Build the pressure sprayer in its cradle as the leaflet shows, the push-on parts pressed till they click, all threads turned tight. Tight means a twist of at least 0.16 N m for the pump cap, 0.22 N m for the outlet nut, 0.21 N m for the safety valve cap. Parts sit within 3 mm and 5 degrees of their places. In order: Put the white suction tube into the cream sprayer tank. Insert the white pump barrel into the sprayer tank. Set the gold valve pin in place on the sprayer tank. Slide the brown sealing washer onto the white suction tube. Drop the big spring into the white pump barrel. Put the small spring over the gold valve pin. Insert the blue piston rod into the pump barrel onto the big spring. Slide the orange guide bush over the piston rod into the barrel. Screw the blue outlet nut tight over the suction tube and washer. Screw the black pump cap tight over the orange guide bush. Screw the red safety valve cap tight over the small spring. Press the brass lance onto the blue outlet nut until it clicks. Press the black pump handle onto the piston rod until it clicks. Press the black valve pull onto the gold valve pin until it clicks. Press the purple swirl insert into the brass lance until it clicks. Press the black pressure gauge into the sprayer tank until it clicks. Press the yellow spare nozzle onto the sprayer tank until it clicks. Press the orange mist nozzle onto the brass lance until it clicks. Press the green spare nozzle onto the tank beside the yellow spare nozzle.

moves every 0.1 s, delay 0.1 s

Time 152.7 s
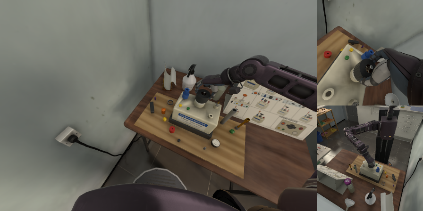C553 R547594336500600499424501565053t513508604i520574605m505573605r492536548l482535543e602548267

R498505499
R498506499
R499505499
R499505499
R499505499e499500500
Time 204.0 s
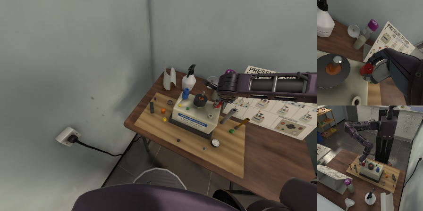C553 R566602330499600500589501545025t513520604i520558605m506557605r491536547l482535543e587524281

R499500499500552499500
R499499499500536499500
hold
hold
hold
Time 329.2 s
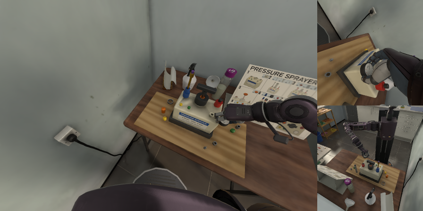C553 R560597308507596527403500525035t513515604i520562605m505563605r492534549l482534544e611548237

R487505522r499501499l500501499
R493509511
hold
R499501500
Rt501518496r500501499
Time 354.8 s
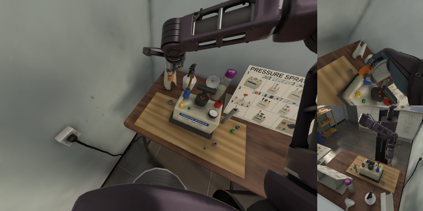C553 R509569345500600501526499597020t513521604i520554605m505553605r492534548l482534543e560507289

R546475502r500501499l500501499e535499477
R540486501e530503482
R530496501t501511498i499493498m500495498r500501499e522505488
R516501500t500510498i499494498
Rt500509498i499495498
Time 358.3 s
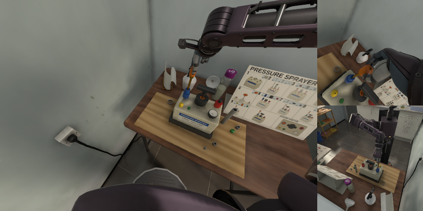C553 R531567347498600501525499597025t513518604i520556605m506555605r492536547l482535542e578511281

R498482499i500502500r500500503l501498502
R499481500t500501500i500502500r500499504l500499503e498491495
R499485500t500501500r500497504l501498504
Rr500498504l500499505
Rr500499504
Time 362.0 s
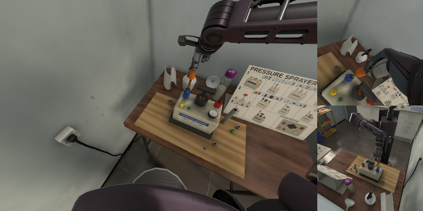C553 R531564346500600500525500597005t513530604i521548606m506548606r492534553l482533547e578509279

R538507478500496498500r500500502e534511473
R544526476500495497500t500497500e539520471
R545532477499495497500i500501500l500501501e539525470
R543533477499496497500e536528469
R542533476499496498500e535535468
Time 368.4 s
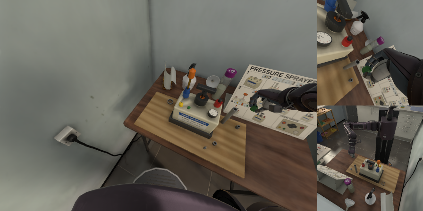C553 R590587314514599500499500600015t513524604i521551605m506550606r492534548l482534544e611549227

R444477514r499501499l500501499e495478543
R441483514
R440485514
R439486514e481467551
R439488514r500501499e473456549
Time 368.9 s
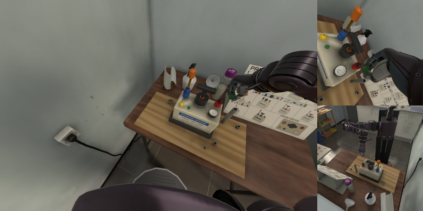C553 R563576320514599500499500600015t513524604i521551605m506550606r491535547l482535543e609539249

R439491514e465449546
R441499512e459452543
R450516511e460468540
R460535509e467492539
R474551506e478515536
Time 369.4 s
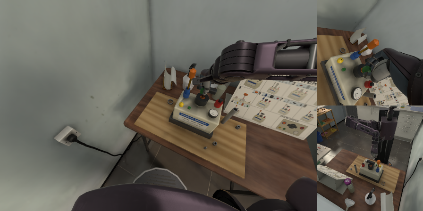C553 R537578326515599500500500600014t513524604i521551605m506550606r491536547l482535542e592518271

R485557503e487528530
R494552500e494530521
R497541499e497526514
R499523499501500500500
hold
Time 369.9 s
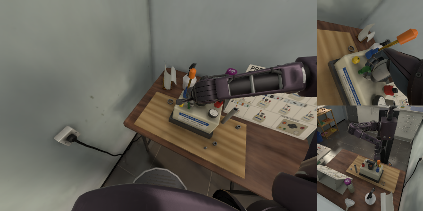C553 R531601327514599500499500600014t513524604i521551605m506550606r491536547l482535542e585528284

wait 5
R499499499
hold
hold
R499501500
R501503500501500501500
R501504500
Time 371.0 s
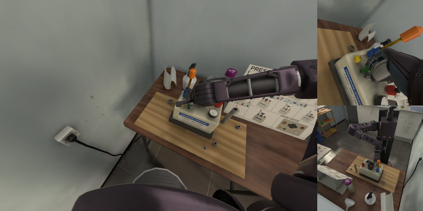C553 R532602327514599500499500600014t513524604i521551605m506550606r491536547l482535542e585529285

R501505500
R499505500
R499505500
R499504499
R499505499
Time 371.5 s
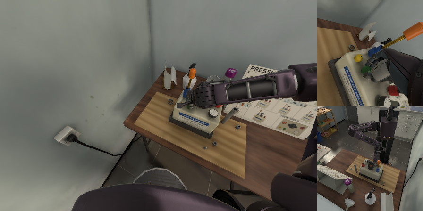C553 R532604327513599501499499600014t513524604i521551605m506550606r491536547l482535542e586532285

hold
R499503499t504524491i497489496
hold
hold
R499502499t505533484i497484493m498482490
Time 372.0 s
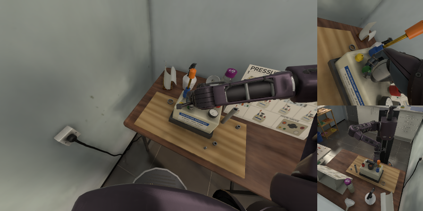C553 R532605328513599501499499600014t513524604i520552605m506551606r491536547l482535542e586532286

R499503499t505535482i497482492m498481489
R499505499t505535482
R498508499
R499510499
R499511499
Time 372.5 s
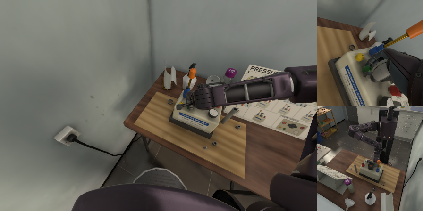C553 R532606328513599502499498600014t513525604i520551605m506550605r491536547l482535542e586533286

R499511499
hold
hold
R499503499500500500500t503528488i498487495m499485493
R499500499t501510498i499495499m500495498
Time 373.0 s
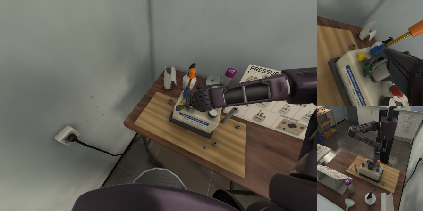C553 R532607328513599502500498600014t513524604i520551605m505550605r491536547l482535542e586534287

Rt500499500i500501500m500501500
Rt500497500i500503500m500503500
Rt500496500i500505500m500505500
R499498499t500492500i500510500m500512500r500500503l501498502
R499485499500501500500t500491500i500512500r500499503l500498504e501487496
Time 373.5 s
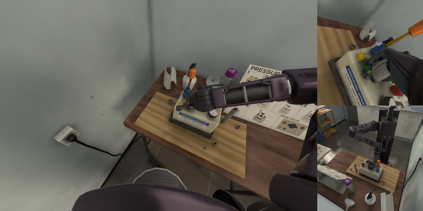C553 R532607327513599502500498600025t513520604i520557605m506557606r491536547l482534543e586534286

R499470498500503501500t500495500i500507500m500506500r500498506l500499503e501479492
R498462490500508503500t499500500i500501500m500501500r500500504l500500505e501472489
R497462481500513505500t500502500i500498500m500499500r500500503e498466487
R497465474500516506500i500498500r500500502e493460486
R496470471500517506500t500501500e490458485
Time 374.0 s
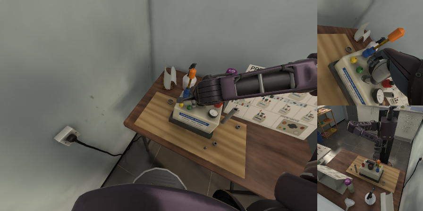C553 R531592322507600501514498599034t513516604i520563605m505563606r492534553l482533549e585520281

R497484472500516506500r500500502l500500501e489467490
R497498476500514505500e489480497
R498504486500509504500r500500501e492490500
Re497496500
R499501499499501500500
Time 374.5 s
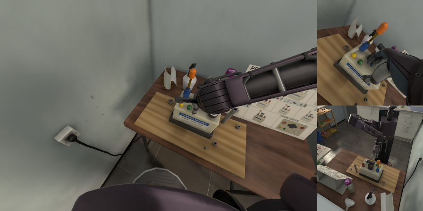C553 R531588313500600501533499594034t513516604i520562605m505562606r492534555l482533550e581511279

R499500500
hold
hold
hold
hold
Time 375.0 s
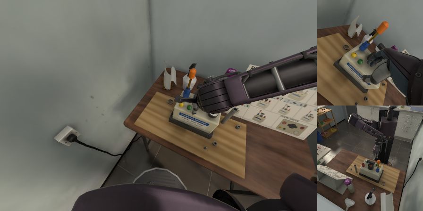C553 R531589313500600500533500594034t513516604i520562605m505562606r492534555l482533550e581511279

hold
hold
hold
hold
hold
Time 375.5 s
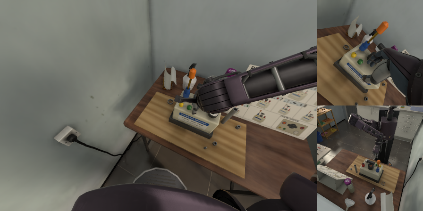C553 R531589313500600500533500594034t513516604i520562605m505562606r492534555l482533550e581511279

done
